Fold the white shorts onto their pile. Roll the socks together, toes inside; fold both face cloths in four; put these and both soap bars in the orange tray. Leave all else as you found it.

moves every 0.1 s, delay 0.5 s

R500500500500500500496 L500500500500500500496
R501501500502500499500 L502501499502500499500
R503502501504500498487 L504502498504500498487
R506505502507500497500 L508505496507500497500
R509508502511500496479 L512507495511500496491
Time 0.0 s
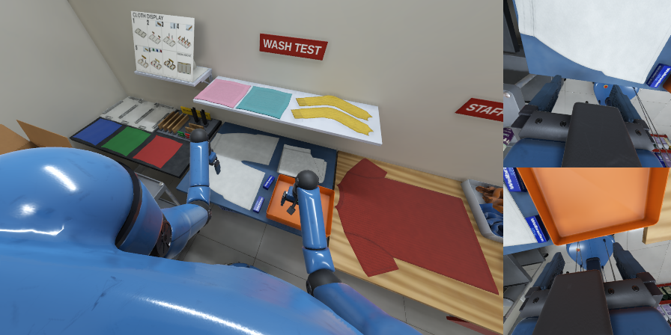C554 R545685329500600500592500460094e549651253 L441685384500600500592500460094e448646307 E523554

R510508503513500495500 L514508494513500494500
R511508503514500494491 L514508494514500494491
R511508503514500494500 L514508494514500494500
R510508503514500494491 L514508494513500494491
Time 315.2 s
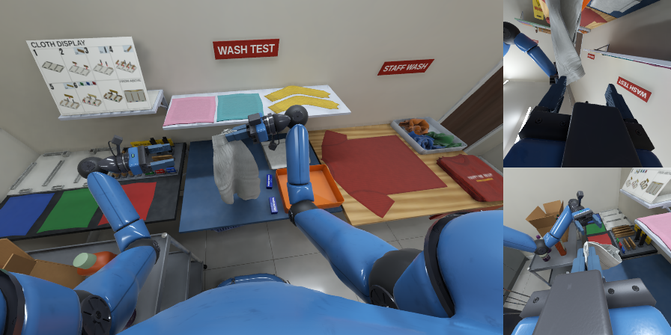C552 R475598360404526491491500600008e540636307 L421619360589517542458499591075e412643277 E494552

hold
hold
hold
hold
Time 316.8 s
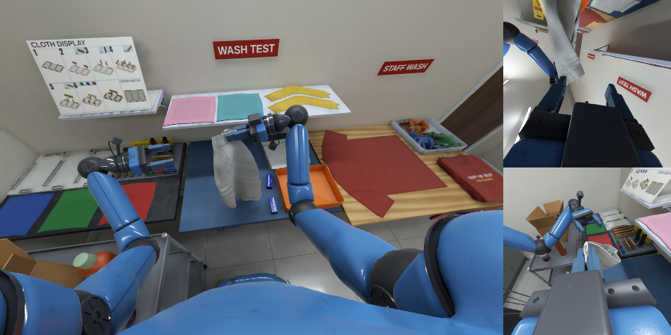C552 R475598360404526491491500600008e540636307 L421619360589517542458499591075e412643277 E494552

hold
hold
hold
hold
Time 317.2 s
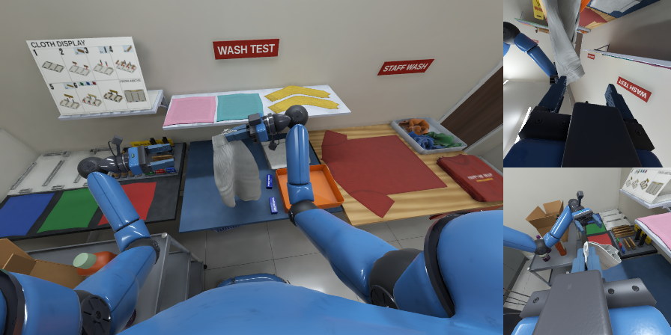C552 R475598360404526491491500600008e540636307 L421619360589517542458499591075e412643277 E494552

hold
hold
hold
hold
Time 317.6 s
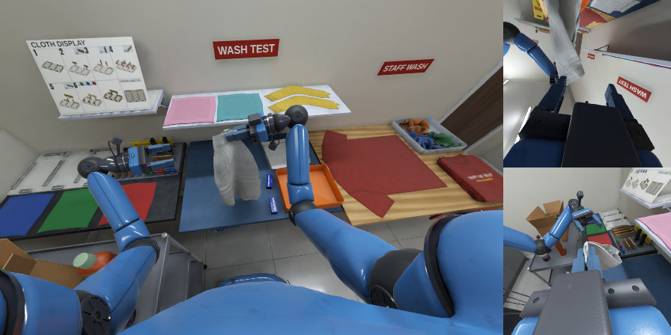C552 R475598360404526491491500600008e540636307 L421619360589517542458499591075e412643277 E494552

hold
R500499499502499502500
R499499498503498503500
R498499498503498504500
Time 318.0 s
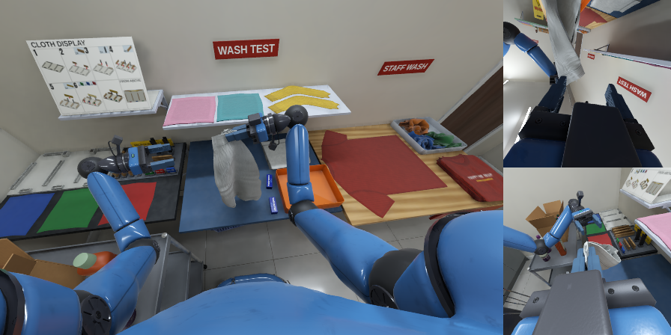C552 R475598360404526491491500600008e540636307 L421619360589517542458499591075e412643277 E494552

R497499497503497505500
R497499496504496506500
R497498496505496507500
R497498497505496507500
R497498497505496507500
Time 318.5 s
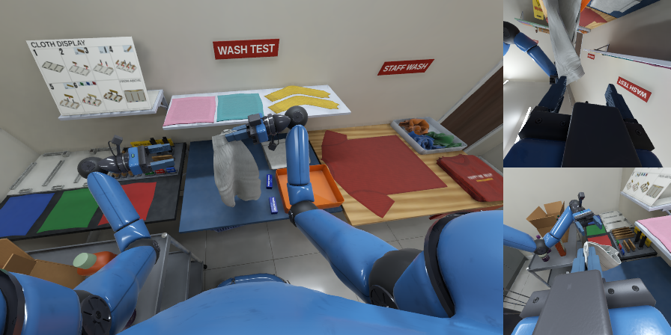C552 R475598360403524490490498599008e540637306 L421619360589517542458499591075e412643277 E494552

R496498496505496506500
R496498496505496506500
R497499496505496507500
R497499496505496507500
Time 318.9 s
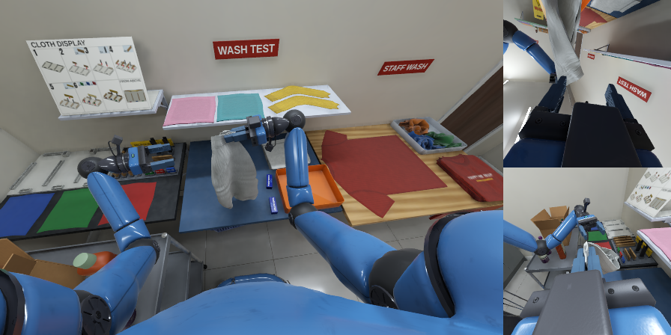C552 R474598358402516487485491598008e540638305 L421619360589517542458499591075e412643277 E494552

R497498496505496507500
R497498496505496507500
R497499496505496506500
R498499497504496505500
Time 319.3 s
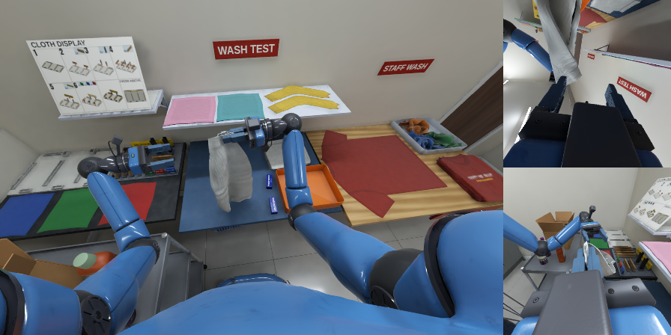C552 R472597357402508481480482596008e540639304 L421619360589517542458499591075e412643277 E494552

R498498497503497504500
R499499498502498503500
hold
R500499499501500501500
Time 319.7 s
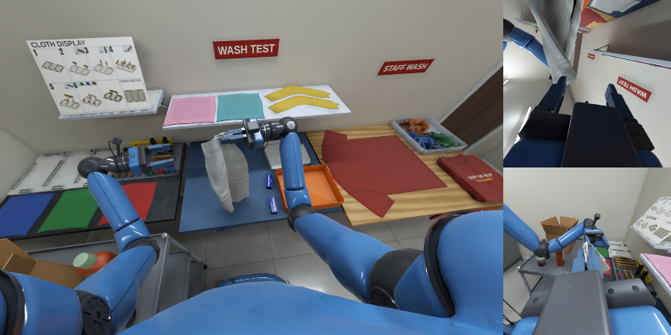C552 R471597356403500476477472593008e539639303 L421619360589517542458499591075e412643277 E494552

hold
hold
hold
hold
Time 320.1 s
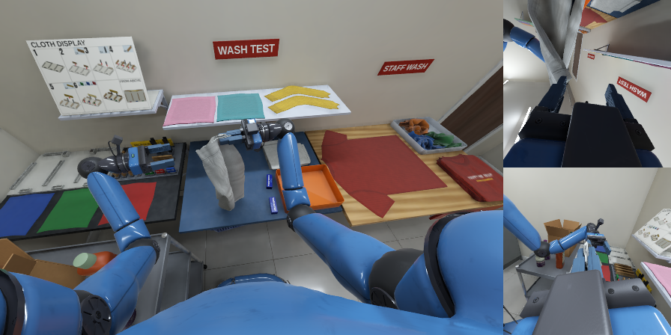C552 R470597355404495471474467591008e538639303 L422619360589517542458499591075e412643277 E494552

hold
hold
hold
hold
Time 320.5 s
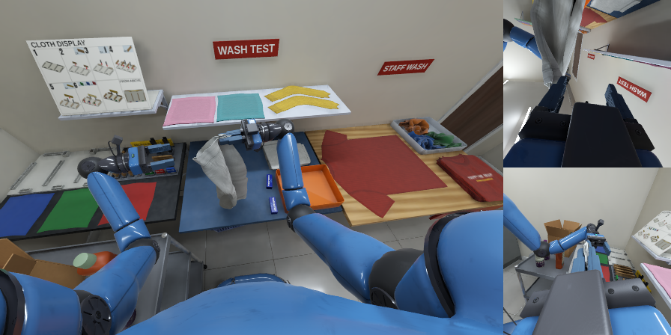C552 R470597355404495471474466590008e538639303 L421619360589517542458499591075e412643278 E494552

hold
hold
hold
hold
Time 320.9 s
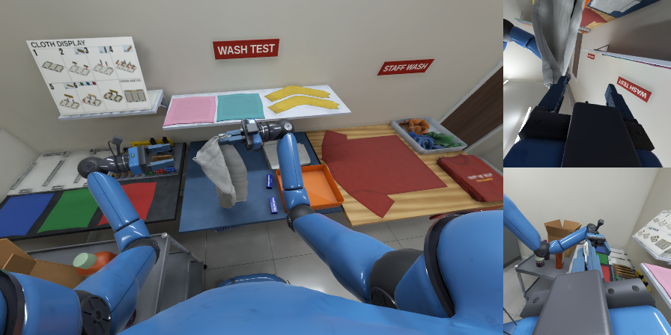C552 R470597355404495471474466590008e538639303 L421619360589517542458499591075e412643277 E494552

hold
hold
hold
hold
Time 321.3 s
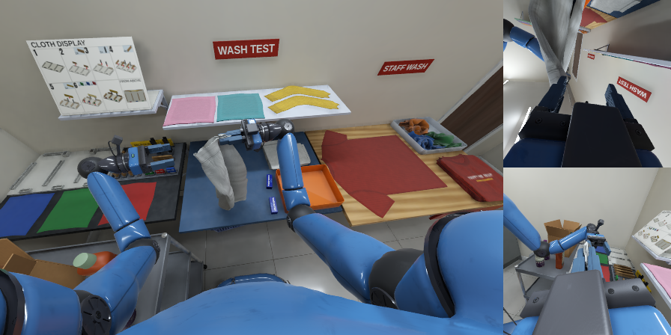C552 R470597355404495471474466590008e538639303 L421619360589517542458499591075e412643277 E494552

hold
hold
hold
hold
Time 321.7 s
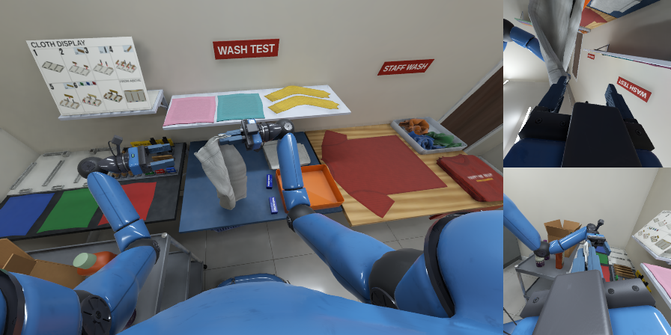C552 R470597355404495471474466590008e538639303 L421619360589517542458499591075e412643277 E494552

hold
hold
hold
hold
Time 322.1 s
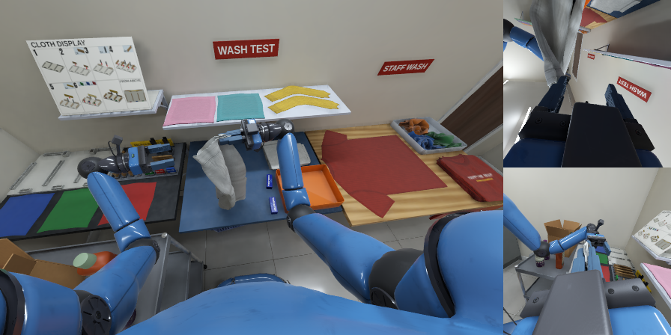C552 R470597355404495471474466590008e538639303 L421619360589517542458499591075e412643277 E494552

hold
hold
hold
hold
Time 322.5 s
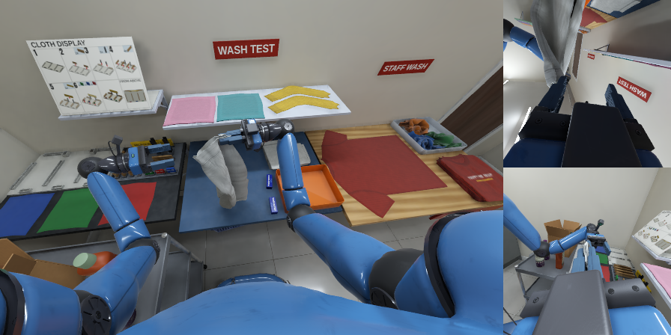C552 R470597355404495471474466590008e538639303 L421619360589517542458499591075e412643277 E494552

hold
hold
hold
hold
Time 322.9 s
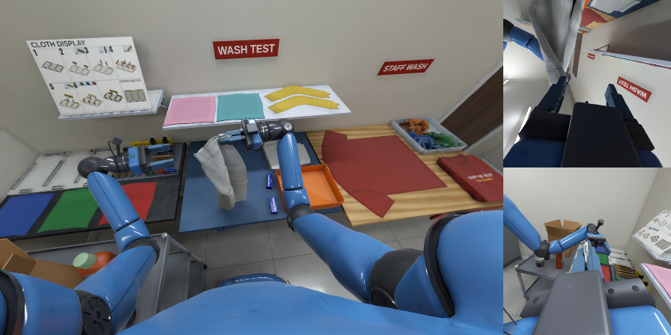C552 R470597355404495471474466590008e538639303 L421619360589517542458499591075e412643277 E494552

hold
hold
hold
hold
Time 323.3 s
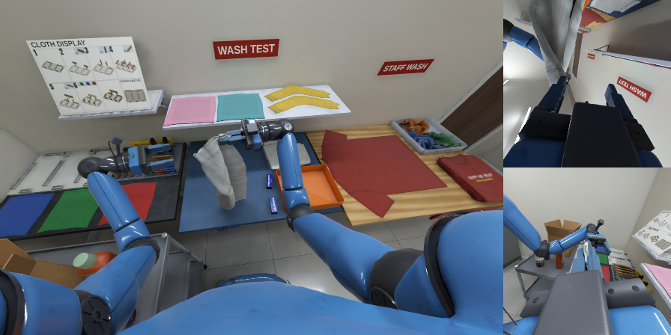C552 R470597355404495471474466590008e538639303 L421619360589517542458499591075e412643277 E494552

hold
hold
hold
hold
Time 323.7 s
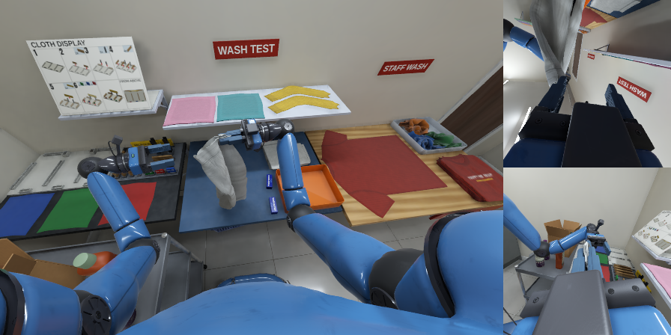C552 R470597355404495471474466590008e538639303 L421619360589517542458499591075e412643277 E494552

hold
hold
hold
hold
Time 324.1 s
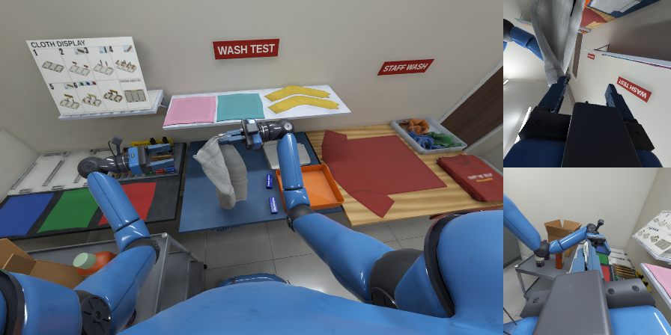C552 R470597355404495471474466590008e538639303 L421619360589517542458499591075e412643277 E494552

hold
hold
hold
L502499496500501498500
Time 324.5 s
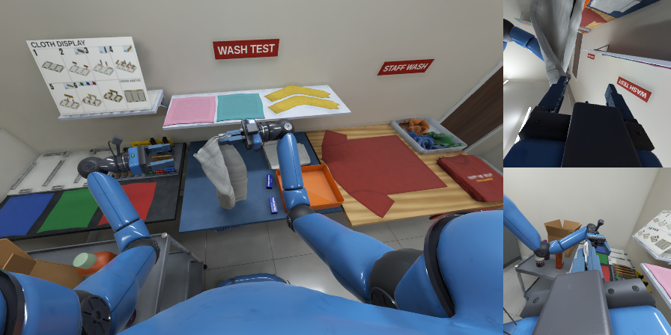C552 R470597355404495471474466590008e538639303 L421619360589517542458499591075e412643277 E494552

L504499491501502495500
L507498487503504492500
L509498484504505491503
L511498484503506490500
L514497484503506488500
L516497486504506488500
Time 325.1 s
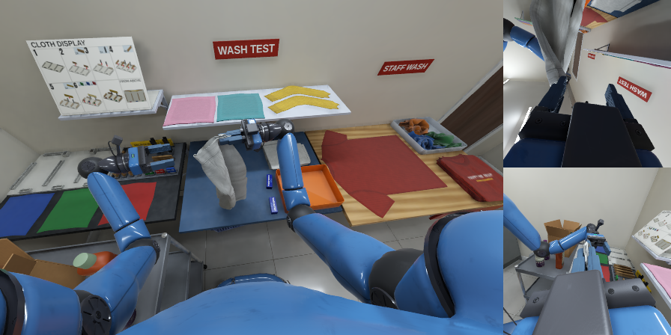C552 R470597355404495471474466590008e538639303 L422619359590516541458500591075e413644277 E494552

L516496488504506488504
L517496490504506488500
L517497492504506489500
L518497495504506490500
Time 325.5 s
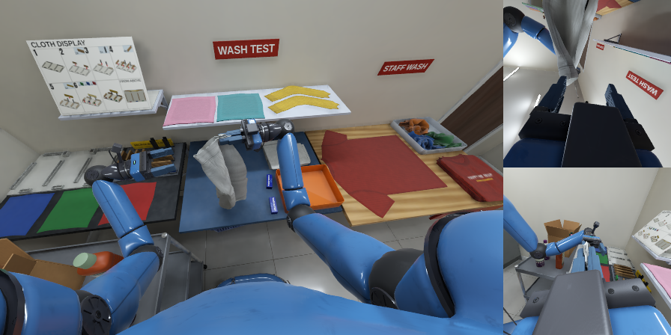C552 R470597355404495471474466590008e538639303 L426618353594502535465501594075e415646273 E494552

L518497498503505491500
L520496500502503494500
L522495501
L524492503
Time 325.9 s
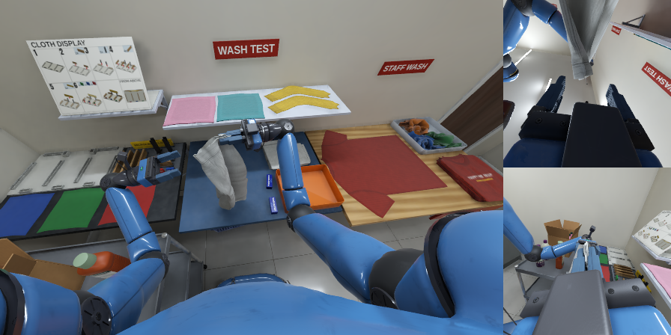C552 R470597355404495471474466590008e538639303 L433617348595482526474502596079e421649269 E494552

L526490504
L527490505
L525490505
L520491505
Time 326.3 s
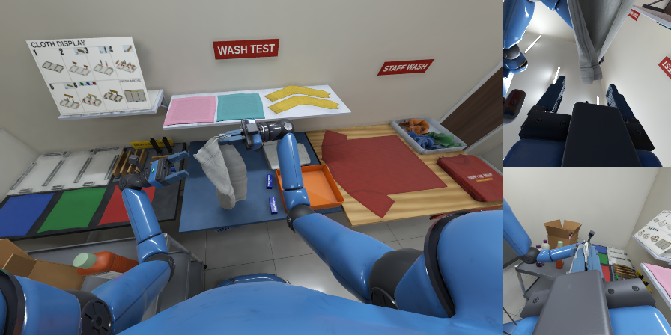C552 R470597355404495471474466590008e538639303 L441616347593469518481500598079e425651268 E494552

L515494504
L508497503
hold
L499499499
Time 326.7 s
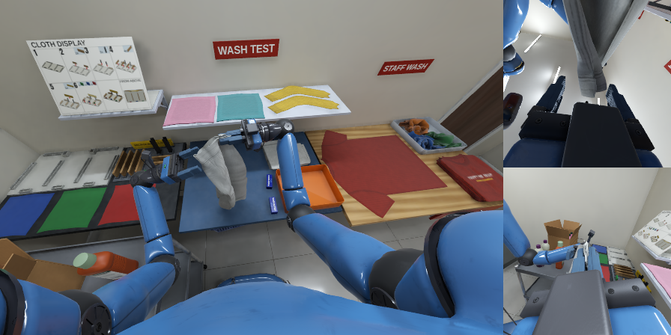C552 R470597355404495471474466590008e538639303 L453612349593469518481500598079e429651267 E494552

hold
hold
hold
hold
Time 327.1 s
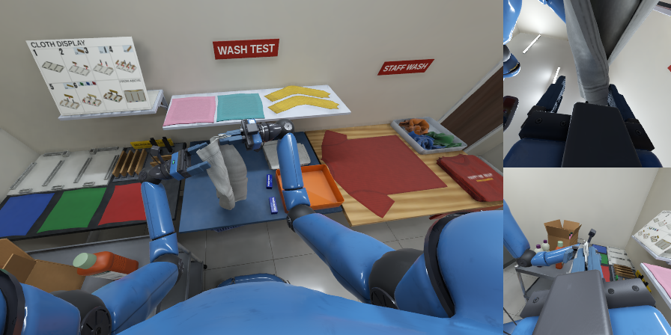C552 R470597355404495471474466590008e538639303 L459609351593469518481500598079e430651268 E494552

L500499499
hold
hold
hold
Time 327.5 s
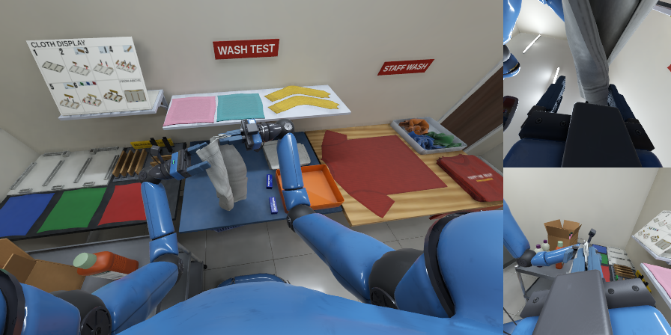C552 R470597355404495471474466590008e538639303 L459609350593469518481500598079e431651268 E494552

hold
hold
hold
hold
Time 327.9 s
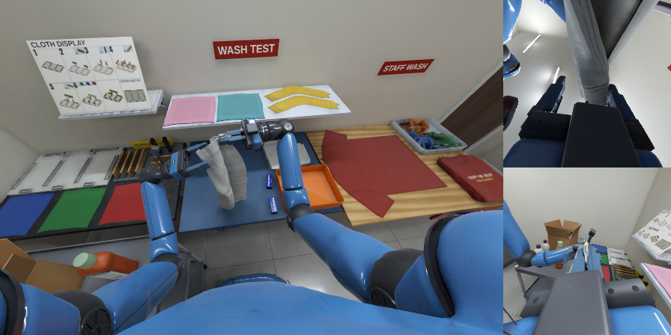C552 R470597355404495471474466590008e538639303 L459609350593469518481500598079e430651268 E494552

hold
hold
hold
L496501499500500500504
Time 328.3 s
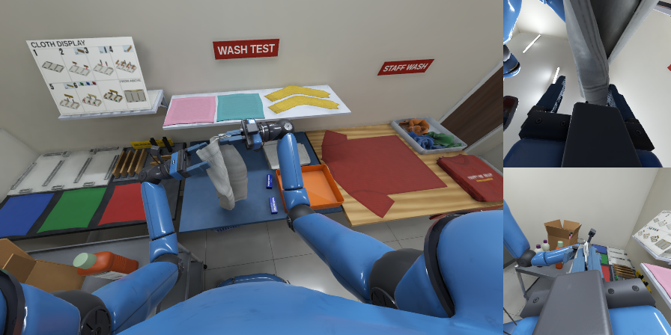C552 R470597355404495471474466590008e538639303 L459609350593469518481500598079e430651268 E494552

L492502499500500500511
L489504501
L488504504500500500515
L491502506
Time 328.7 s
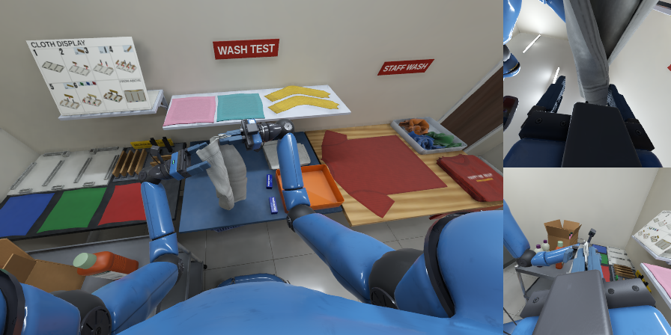C552 R470597355404495471474466590008e538639303 L459609350593469518481500598079e430651268 E494552

L496501508
L502499509
L506498509
L510497505
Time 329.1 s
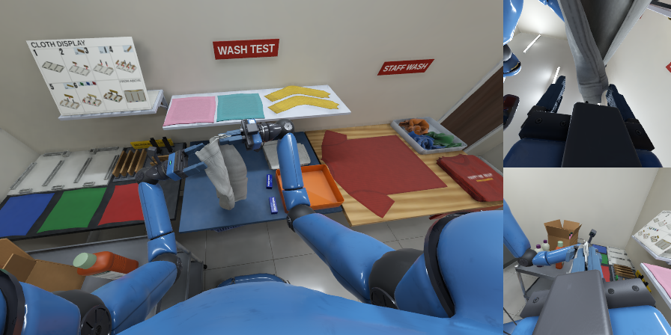C552 R470597355404495471474466590008e538639303 L455610351593469518481500598086e429651268 E494552

L512495502
L511495501
L508497500
L504498499
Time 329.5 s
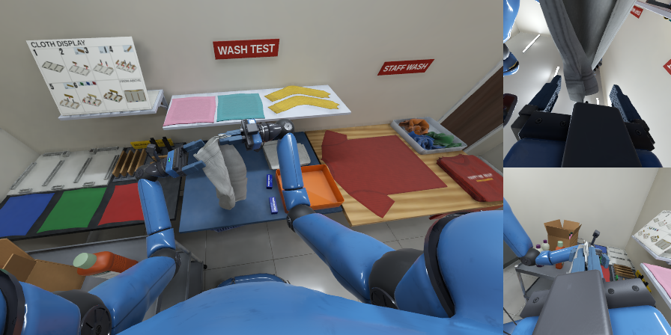C552 R470597355404495471474466590008e539639303 L454611355593469518481500598094e428650272 E494552

hold
hold
hold
hold
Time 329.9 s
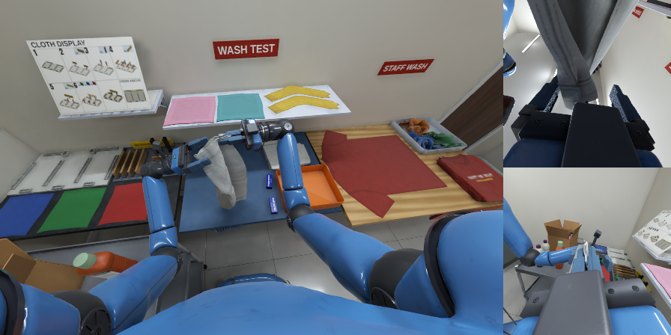C552 R470597355404495471474466590008e538639303 L459609356593469518481500598094e429650273 E494552

hold
hold
hold
hold
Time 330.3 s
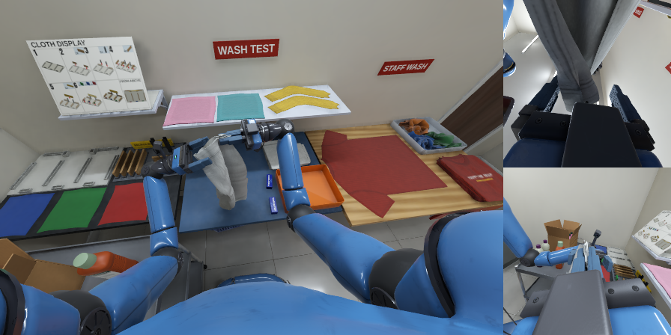C552 R470597355404495471474466590008e538639303 L460609356593469518481500598094e430650272 E494552

hold
hold
hold
hold
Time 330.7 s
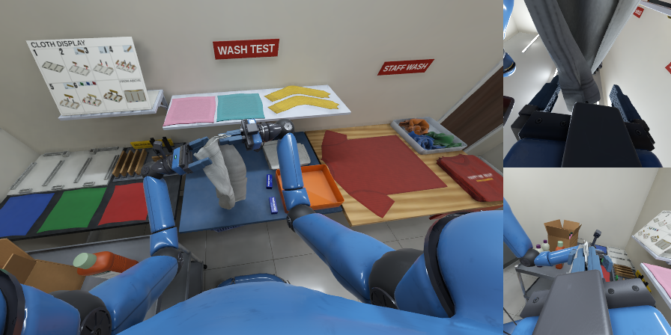C552 R470597355404495471474466590008e538639303 L460609356593469518481500598094e430650272 E494552

hold
hold
hold
hold
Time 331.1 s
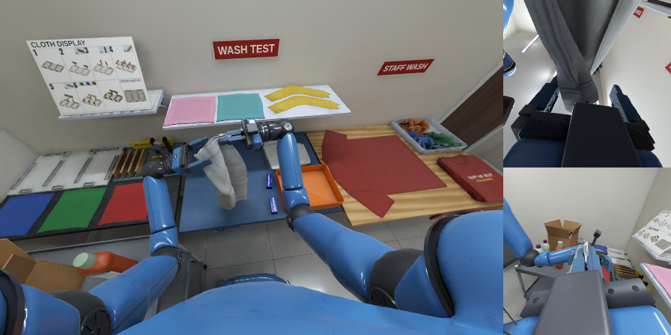C552 R470597355404495471474466590008e538639303 L460609356593469518481500598094e430650272 E494552

hold
hold
hold
hold
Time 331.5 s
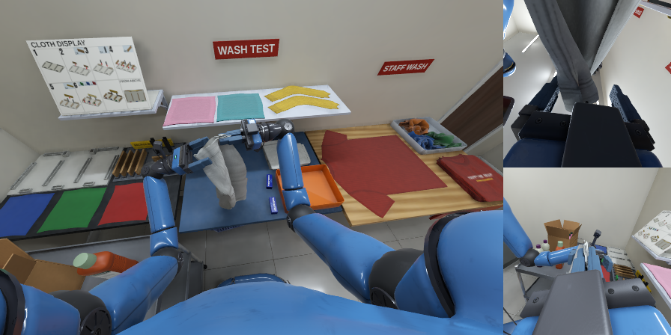C552 R470597355404495471474466590008e538639303 L460609356593469518481500598094e430650272 E494552

L499500497500500501488
L498501493500500501476
L497501492
L497501493500500500464
L498500495
L499500496500500500469
L499501496
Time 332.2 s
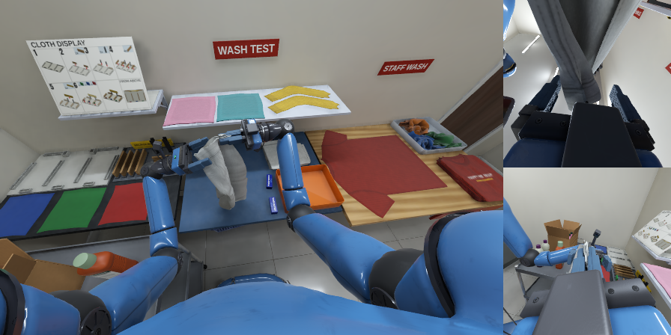C552 R470597355404495471474466590008e538639303 L459609355594470518481500598094e429650272 E494552

hold
hold
L500499499500500500490
L500499499500500500490
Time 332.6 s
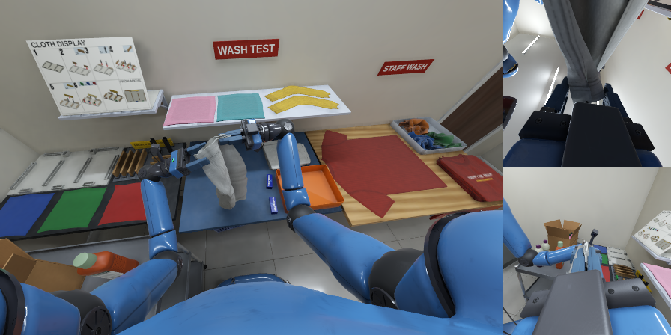C552 R470597355404495471474466590008e538639303 L458609353593470519481500598056e430651270 E494552

L500500499500500500490
L500500499501500500490
L500499499501500500490
hold
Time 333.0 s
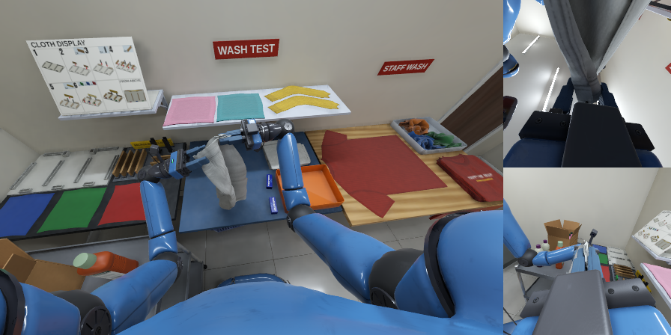C552 R470597355404495471474466590008e538639303 L458610352593470519481500598039e430651269 E494552

hold
L500500500500500500490
L500500500500500500490
L500500499500500500492
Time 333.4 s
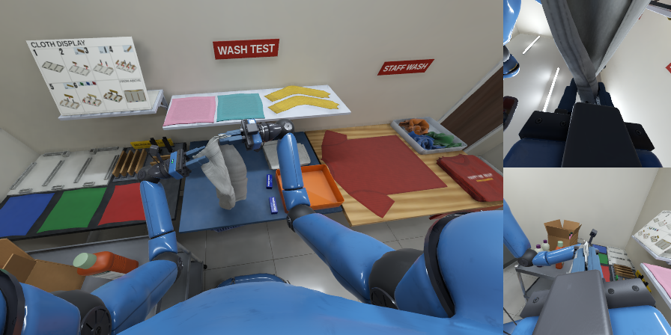C552 R470597355404495471474466590008e538639303 L458610352593470518480500598036e430651269 E494552

L501500499500500500492
L501499500500500500492
L500499500
L500500499500500500494
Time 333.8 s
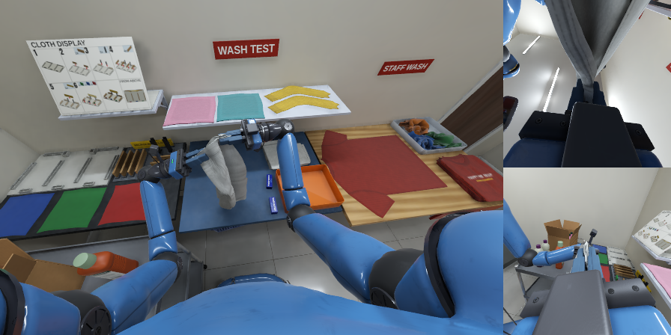C552 R470597355404495471474466590008e538639303 L458610352593470518480500598016e430651269 E494552

L500500499500500500494
L500499499500500500494
hold
L500500500500500500495
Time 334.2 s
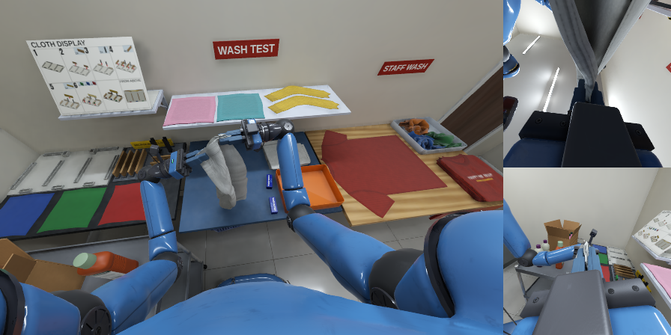C552 R470597355404495471474466590008e538639303 L458610352593470518480500598011e430651269 E494552

L500500500500500500495
L500499499500500500495
hold
hold
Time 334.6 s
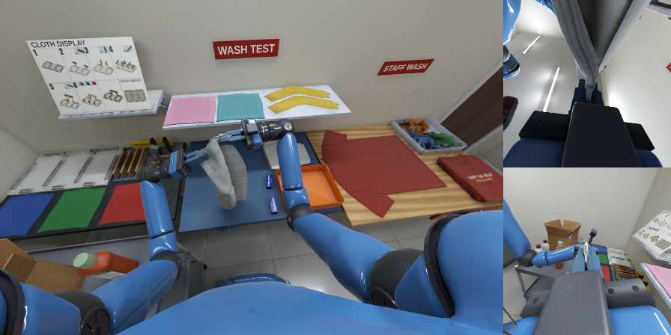C552 R470597355404495471474466590008e538639303 L458610352593469518480500598010e430651269 E494552

L500500500
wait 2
R500500501499500500500 L499498501499499502500
R500501503497502499500 L497497503498499504500
R499501505495504498500 L495496505498499506500
R499502506494504497500 L493494507498498507500
R499503506493505496500 L492493508498497508500
R499503507493506496500 L493493508498498509500
